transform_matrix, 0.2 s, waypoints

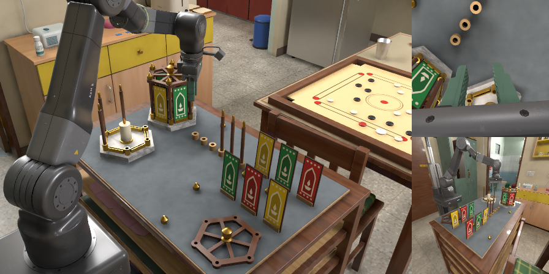R 623 166 223, 0 0 -100, -77 -64 0, 31. Base. Camera -136 -717 830, 57 61 -55, 74 -68 0
matrix: 0.643 -0.766 0.002 0.623 -0.766 -0.643 0.004 0.166 -0.002 -0.004 -1.000 0.223; gripper: 0.031
base: 0.000 0.000 0.000

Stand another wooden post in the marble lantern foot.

matrix: 0.642 -0.767 0.004 0.646 -0.767 -0.642 0.000 0.118 0.003 -0.003 -1.000 0.220
